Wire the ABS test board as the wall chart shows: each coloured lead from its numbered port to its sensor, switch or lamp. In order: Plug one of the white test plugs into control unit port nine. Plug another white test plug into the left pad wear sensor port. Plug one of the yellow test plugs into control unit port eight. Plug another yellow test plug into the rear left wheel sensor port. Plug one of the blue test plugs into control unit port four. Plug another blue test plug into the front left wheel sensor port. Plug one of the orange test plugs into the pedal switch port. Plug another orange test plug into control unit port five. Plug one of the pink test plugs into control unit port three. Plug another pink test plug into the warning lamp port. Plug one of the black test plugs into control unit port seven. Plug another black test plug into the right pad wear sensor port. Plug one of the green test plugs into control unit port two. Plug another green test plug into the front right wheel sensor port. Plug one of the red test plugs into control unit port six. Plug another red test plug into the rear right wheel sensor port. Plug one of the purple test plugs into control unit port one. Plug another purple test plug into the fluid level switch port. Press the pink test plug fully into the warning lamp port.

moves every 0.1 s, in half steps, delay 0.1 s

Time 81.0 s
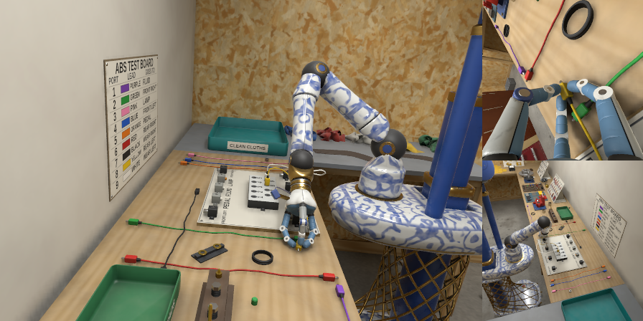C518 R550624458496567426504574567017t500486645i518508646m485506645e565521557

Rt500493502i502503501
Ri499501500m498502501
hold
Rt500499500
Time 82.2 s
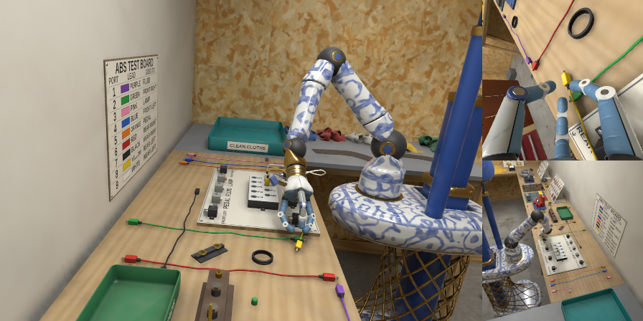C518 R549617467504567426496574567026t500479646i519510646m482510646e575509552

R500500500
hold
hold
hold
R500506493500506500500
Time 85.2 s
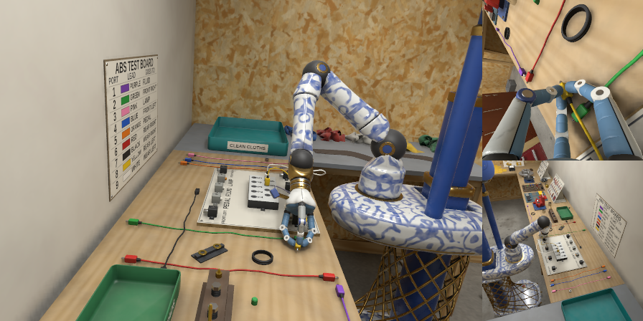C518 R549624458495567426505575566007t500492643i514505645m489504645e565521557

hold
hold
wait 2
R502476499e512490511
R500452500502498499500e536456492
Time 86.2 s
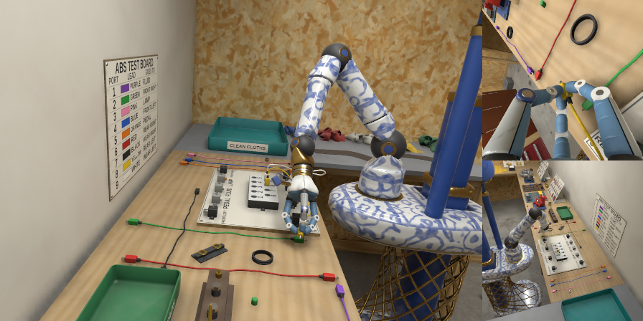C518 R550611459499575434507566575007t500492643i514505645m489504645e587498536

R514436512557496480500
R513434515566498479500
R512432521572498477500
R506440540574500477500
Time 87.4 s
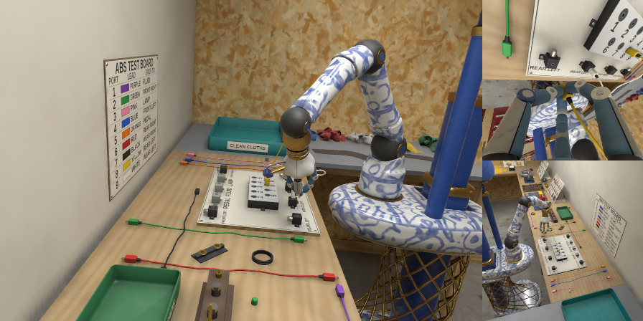C518 R551603487523587544516452586007t500493643i514505645m489505645e586504506

R503534500
R503518500
hold
R500500500
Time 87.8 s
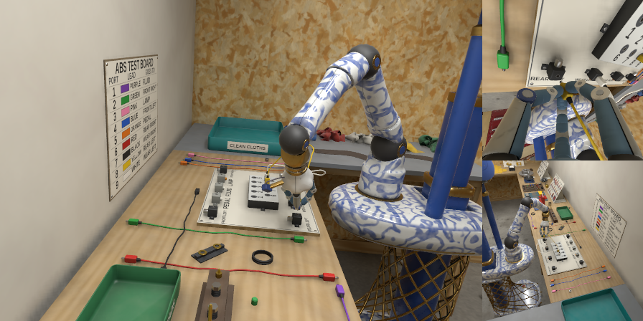C518 R551609487523587544515452586007t500493643i514505645m489505645e584506505

hold
Rt500513492i469489478
hold
hold
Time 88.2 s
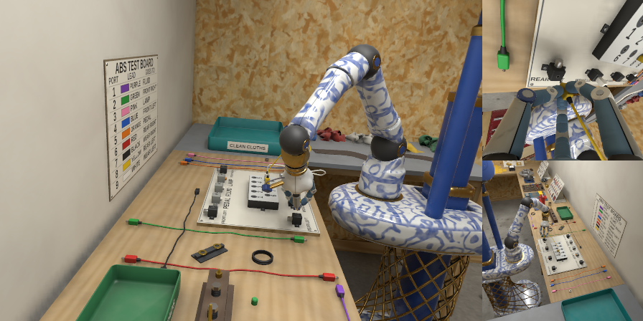C518 R551609487523587544515452587007t500493643i514506645m489505645e584506505

hold
R500504500501500502500
R503508500
R503510500501500502500
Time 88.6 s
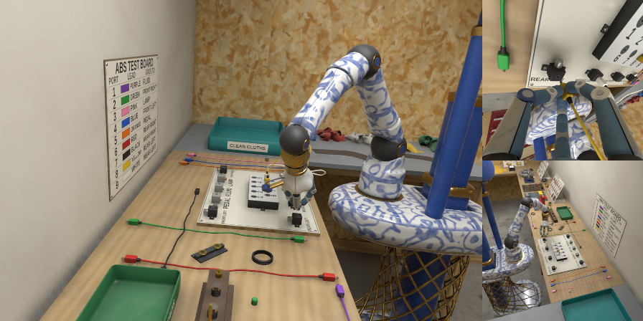C518 R551610487522587544516452586007t500493643i514506645m489505645e584506504

R500512500
R500514500
R500514500
R500514500
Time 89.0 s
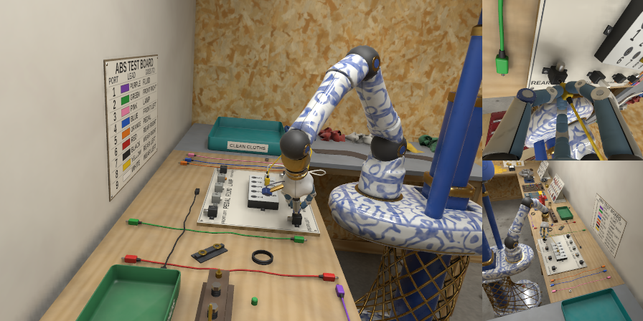C518 R551613487522587545516452586007t500493643i514506645m489505645e583507503

R500518500t500512493i468488477m528490481
R500522500
R501524502i470488478m528490481
R501520502
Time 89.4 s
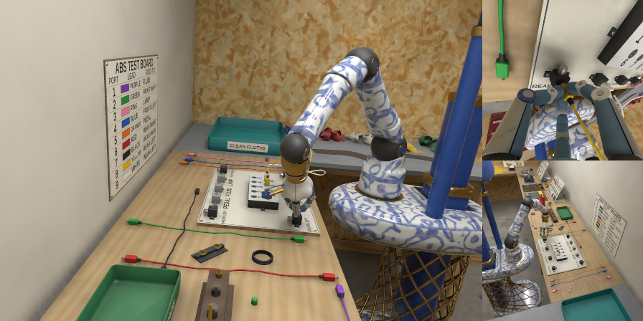C518 R551615487522587545516452586006t500494643i513507645m489506645e582508502

R501512502t500514491i473485481m526485481
R500506503
R500498503
hold
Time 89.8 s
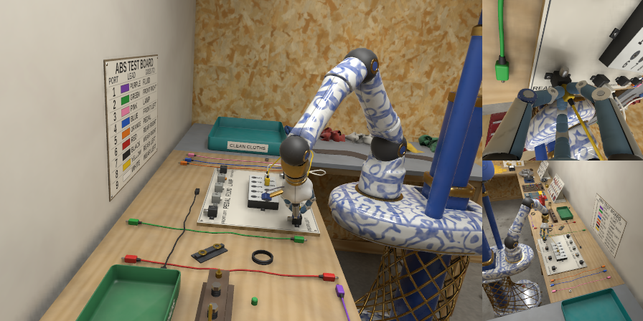C518 R551615487522587545516452586006t500494643i513507645m489504645e582508502

hold
Rm527488481
R501500502
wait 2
Rt500507495i486492492m514494492
Rt500501500i499500500m501500500
Rt500499500i501500500m499500500
Rt500499500i501501500m499501500
Rt500498499i501501499m499501499
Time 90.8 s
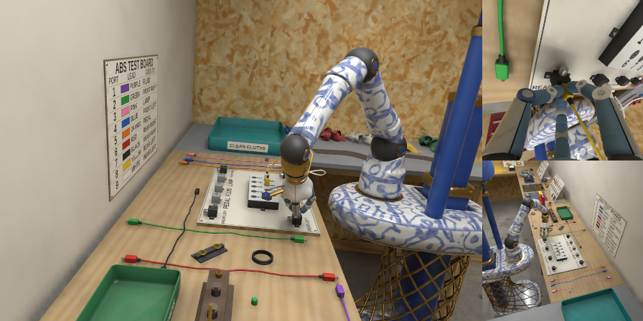C518 R551615487522587545516452586011t500491643i516508646m486505645e582508503

Rt500498500i502501500m498501500
Rt500491501i504503500m496504500
Rt500487503i504504501m496505501
Rt500489503i502502501
Ri500500501
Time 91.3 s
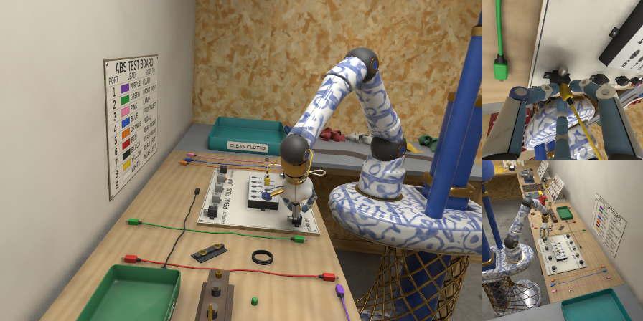C518 R551615487522587545516452586025t500480645i520511646m483509646e582508503

hold
R500498500t500500501
R497486495i499500500
R491466484t500501500
R489446474
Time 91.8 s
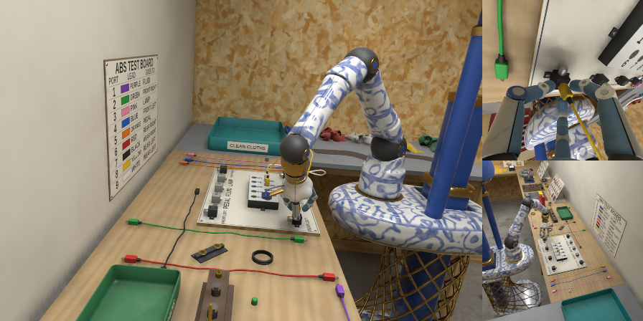C518 R551613486522587545516452586026t500478647i519510647m482510646e583507503

R486426469
R484404470497498500500
R486384473490496500500
R491368484480492502500
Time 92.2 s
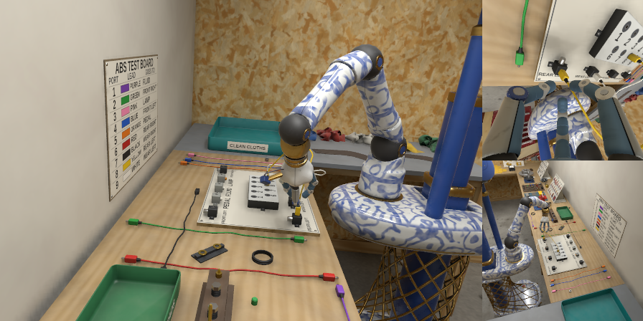C518 R547595480521588543515454587026t500479646i518511647m482510646e588503505

R497360500471488503500
R503370529466480500500
R505392570467472494500
R505428606472468491500
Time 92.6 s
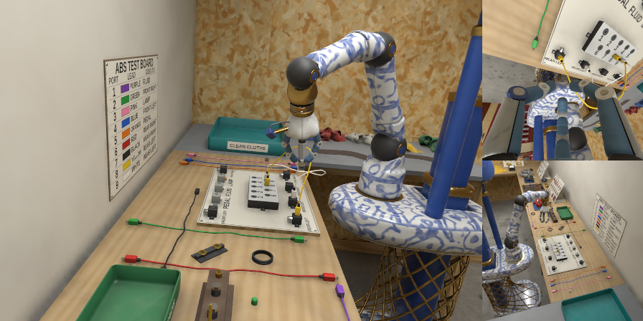C518 R547567482516596524504475597026t500479646i518511647m482510646e602493519

R509468628479468490500
R509490640485468489500
R510498644486468488500
R509500642486466488500
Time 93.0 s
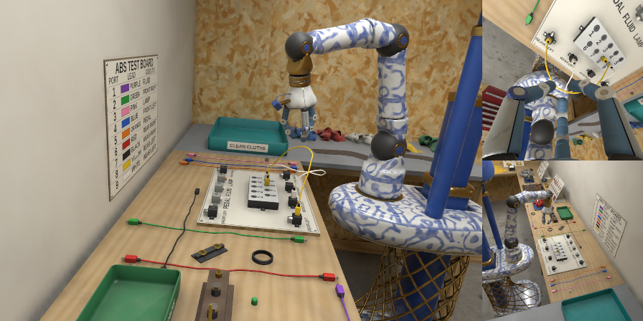C518 R549560509518597513479491597026t500479646i518511647m482510646e614488530

R509500642486466488500
R510500644485468489500
R510502644486468490500
R509502642486466490500
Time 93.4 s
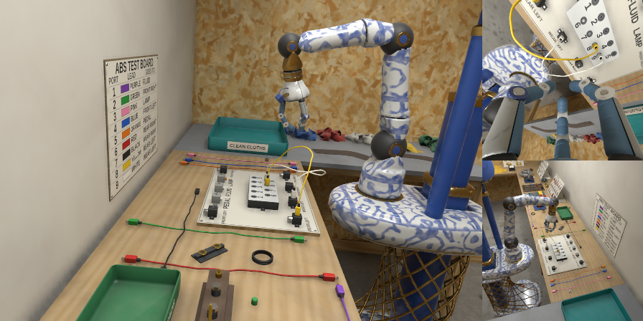C518 R551560540524597506456505589026t500479646i518511647m482510646e616488535

R509500642486466490500
R510500644485468493500
R511502646485468493500
R510502644484466491500
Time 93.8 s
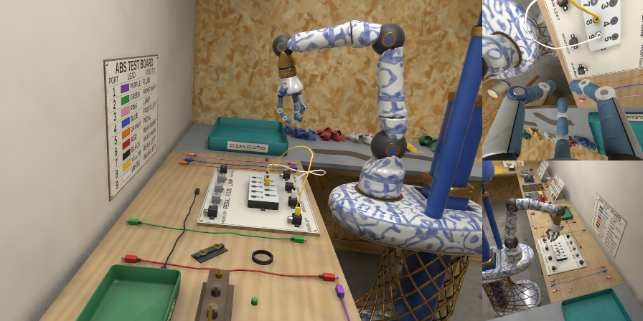C518 R553560570528596501436518574026t500479646i518511647m482510646e608490541

R507502644483466493500
R509516640482468491500
R510540634480468485500
R505572616478472476500
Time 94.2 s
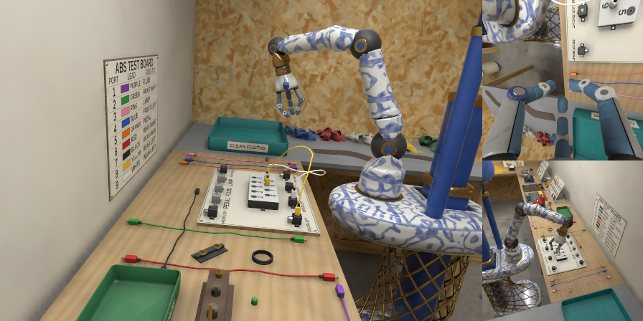C518 R555563600536593494422533553026t500479646i518511647m482510646e592498555

R503606588476476468500
R501628565475480464500
R500636553477482463500
R504632541480484468500
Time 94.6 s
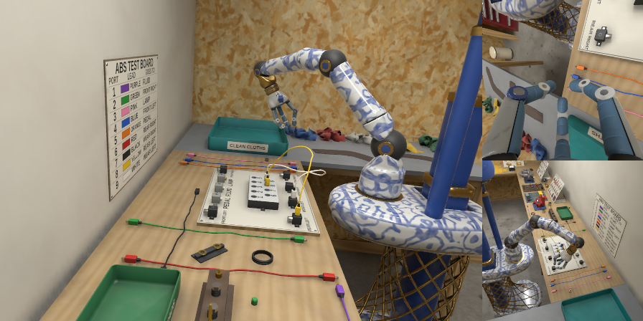C518 R556585618558580484426560531026t500479646i518511647m482510646e573521573

R509622530483488475500
R513606518489494484500
R515586507
R514562500499498498500
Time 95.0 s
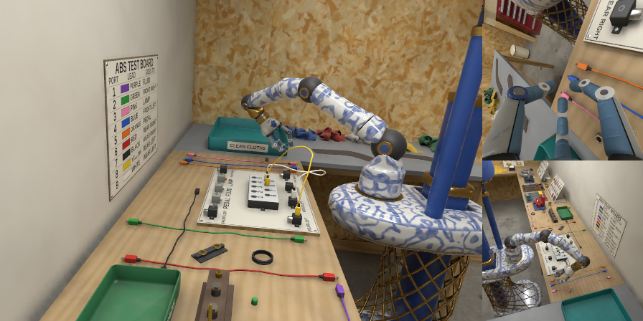C518 R558610623572567480436574518026t500479646i518511647m482510646e566539581

R510542498
R506524498
R502508499
hold
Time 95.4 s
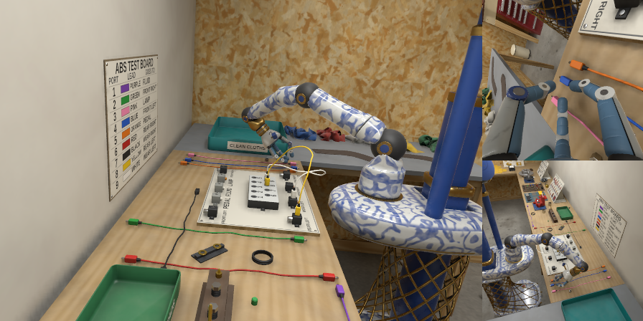C518 R560617623572567480436575517026t500479646i518511647m482510646e565541581

R500500500
hold
hold
R506506498
R513514498
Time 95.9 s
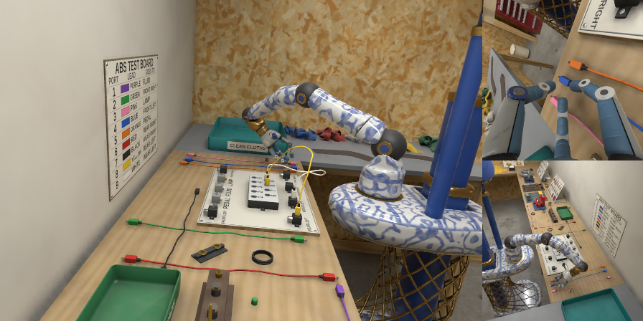C518 R561618623572567480435574517026t500479646i518511647m482510646e565541581

R518522497
R521526495
R523524494503500500500
R523520494
